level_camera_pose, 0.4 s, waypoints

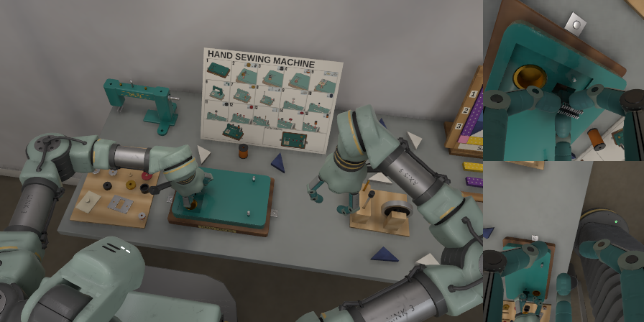R 210 757 418, 0 100 0, -48 0 -88, 41, tips 0 -29 147, 25 15 146, -25 15 146. L -131 977 567, 4 96 26, -79 -13 60, 13, tips 0 16 132, 10 -6 130, -13 -8 132. Base. Camera 1047, 1 83 56, 100 -1 0
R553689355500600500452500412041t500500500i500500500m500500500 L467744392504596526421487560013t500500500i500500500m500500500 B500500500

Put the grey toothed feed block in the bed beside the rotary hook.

R553689355500600500452500412042t500501499 L467746392503598517420492560000t500496497i498501499m505506496
